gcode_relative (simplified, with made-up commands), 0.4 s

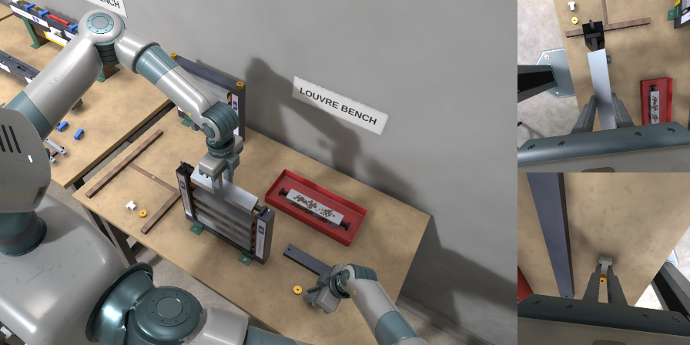R 454 -376 784, 0 37 -93, -100 0 0, 15. L 488 -47 1037, 0 0 -100, 100 0 0, 35. Base. Camera 0 -437 1902, 54 31 -79, 53 -84 3

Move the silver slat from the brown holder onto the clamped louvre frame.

T1 G91 G1 X0.0 Y0.0 Z0.0 A0.0 B0.0 C0.0 S0.0
T2 G91 G1 X-0.5 Y0.6 Z-26.3 A0.0 B0.0 C0.0 S0.3
